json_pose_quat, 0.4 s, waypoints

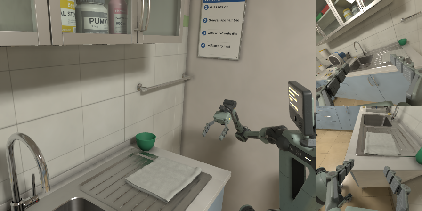R 419 -288 139, 62 53 -57, 58 -80 -11, 91. L 352 275 344, 89 -46 -7, -46 -86 -22, 116. Camera 966 844 657, -20 -94 -28, -98 20 3
{"right": {"position": [0.419, -0.288, 0.139], "rotation": [0.189, -0.851, -0.250, -0.421], "gripper": 0.091}, "left": {"position": [0.352, 0.275, 0.344], "rotation": [0.086, 0.687, -0.250, 0.676], "gripper": 0.116}}

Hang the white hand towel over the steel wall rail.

{"right": {"position": [0.489, -0.233, 0.121], "rotation": [0.160, -0.863, -0.303, -0.371], "gripper": 0.083}, "left": {"rotation": [0.087, 0.687, -0.251, 0.676]}}
